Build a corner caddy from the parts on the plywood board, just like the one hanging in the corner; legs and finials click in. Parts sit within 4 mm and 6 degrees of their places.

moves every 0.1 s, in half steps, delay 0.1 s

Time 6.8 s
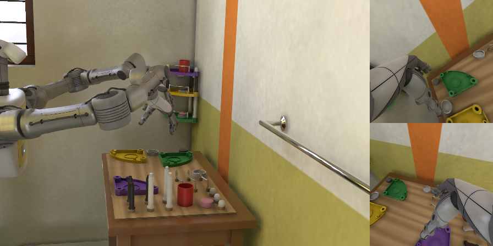C513 R470609699471584545596526512104t509490633i525612635m506613635r489613631e443575589 L469610782500600499402500480104t509510633i525388635m506387635r489387631e367585815

R447444539565534572500e495524466
R457426532568540582500e495528466
R472412523569546594500e492530461
R495402509570550604500e490530457
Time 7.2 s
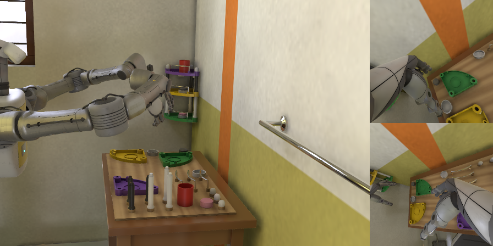C513 R460595709457534584573567511104t509490633i525612635m506613635r489613631e442578583 L469610782500600499402500480104t509510633i525388635m506387635r489387631e367586815

R523398492569554616500e488532455
R552402473568556626500e488536459
R576418459567556634500e488538461
R590438453563554639500e489528467
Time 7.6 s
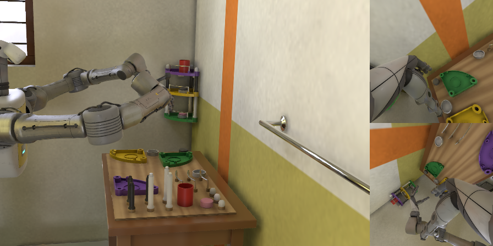C513 R468572708496466594509594534104t509490633i525612635m506613635r489613631e439583574 L469610782500600499402500480104t509510633i525388635m506387635r489387631e367586815

R589458463558548641500e494518482
R568478492551536640500e505506508
R544496522545526640500
R526514542538520641500
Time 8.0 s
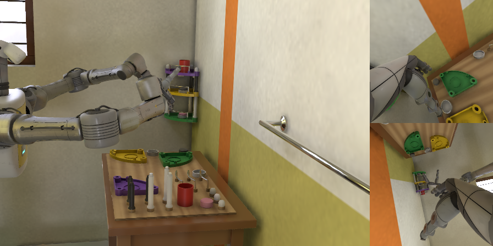C513 R487565703563466570447548570104t509490633i525612635m506613635r489613631e437584570 L469610782500600500402500480104t509510633i525388635m506387635r489387631e367586815

R513536551531518640500
R501554552525522638500
R487570551517524637500
R472584549509528636500e511468551
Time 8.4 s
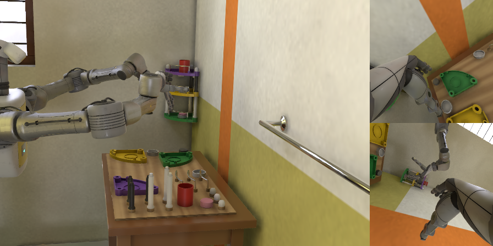C513 R491576713577528558448473581104t509490633i525612635m506613635r489613631e441580579 L469610782500600500402500480104t509510633i525388635m506387635r489387631e367585815

R458594542503532632500e511476553
R445602533496536627500e507470550
R436608520489544622500e505468548
R439610496481556614500e502470540
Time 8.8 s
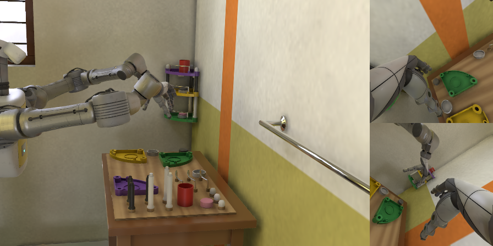C513 R480598721534583544509450586104t509490633i525612635m506613635r489613631e443574589 L469610782500600500402500480104t509510633i525388635m506387635r489387631e367586815

R462604461473568595500e498474526
R495586428468574565500e497484508
R523562407467574537500e497496494
R537544402472572519500e499504490
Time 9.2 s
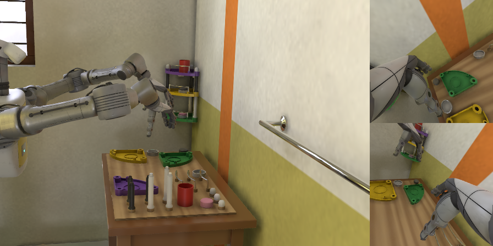C513 R474620711493597522570489571104t509490633i525612635m506613635r489613631e442569593 L469610783500600499402500480104t509510633i525388635m506387635r489387631e367586815

R537532404475566508500e499506490
R536522410478562504500e499504492
R532514415480556500500e499504490
R525508423484550498500e502508496
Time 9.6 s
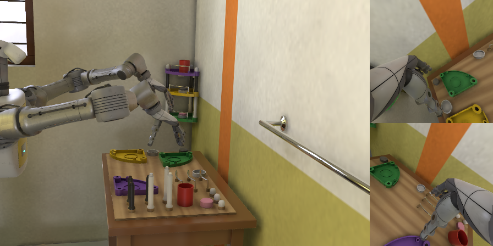C513 R481627691493599510595504531104t509490633i525612635m506613635r489613631e442570590 L469610782500600499402500480104t509510633i525388635m506387635r489387631e367586815

R519504430485544495500e502510496
R518500440489538493500
R515498450491532493500
R510496461493524495500
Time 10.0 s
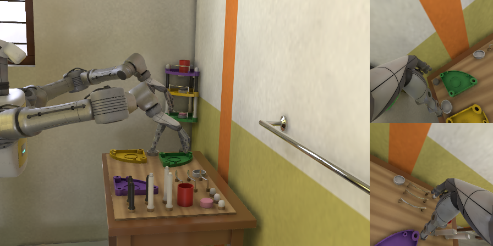C513 R486628677497600503600503500104t509490633i525612635m506613635r489613631e441571588 L469610782500600499402500480104t509510633i525388635m506387635r489387631e367586815

R505496471496516496500
R502496484496508496500
hold
hold
